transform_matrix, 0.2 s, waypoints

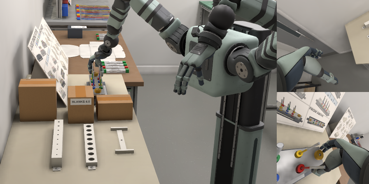R 266 -612 65, -1 0 -100, 24 -97 -1, 55, tips 8 -1 103, 20 66 105, 5 67 105, -8 34 55. L 468 381 331, 0 0 -100, -97 -23 0, 81, tips 13 10 103, 18 -89 104, 3 -89 105, -11 -90 102. Base. Camera 1199 1311 718, -49 -80 -33, -86 51 4
right matrix: 0.970 0.243 -0.009 0.266 0.243 -0.970 0.003 -0.612 -0.008 -0.006 -1.000 0.065; gripper: 0.055; thumb: 0.008 -0.001 0.103; index: 0.020 0.066 0.105; middle: 0.005 0.067 0.105; ring: -0.008 0.034 0.055
left matrix: 0.228 -0.974 -0.002 0.468 -0.974 -0.228 -0.003 0.381 0.002 0.003 -1.000 0.331; gripper: 0.081; thumb: 0.013 0.010 0.103; index: 0.018 -0.089 0.104; middle: 0.003 -0.089 0.105; ring: -0.011 -0.090 0.102
base: 0.000 0.000 0.000

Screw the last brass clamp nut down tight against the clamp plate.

right matrix: 0.966 0.257 -0.012 0.268 0.257 -0.966 0.005 -0.612 -0.010 -0.007 -1.000 0.065; gripper: 0.043; thumb: 0.012 0.011 0.104
left matrix: 0.228 -0.974 -0.004 0.470 -0.974 -0.228 -0.002 0.380 0.001 0.005 -1.000 0.330
